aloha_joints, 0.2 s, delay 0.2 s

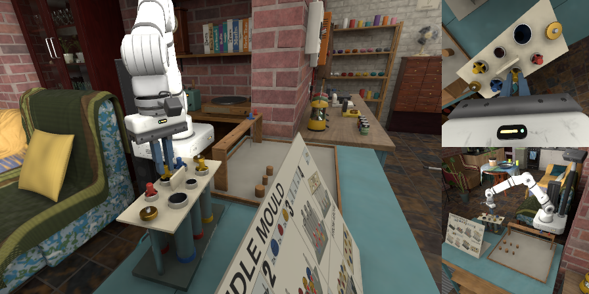R joints 58 32 83 0 65 -33, 378 -505 197, 0 0 -100, -42 -91 0, 12. Torso joints 502. Base. Camera 667 -841 416, -38 84 -39, 92 40 -5
[1.011, 0.560, 1.442, 0.003, 1.138, -0.577, 0.11, 0.502, 0.000, 0.000, 0.000]

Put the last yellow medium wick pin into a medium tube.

[1.010, 0.570, 1.453, 0.003, 1.117, -0.577, 0.00, 0.502, 0.000, 0.000, 0.000]
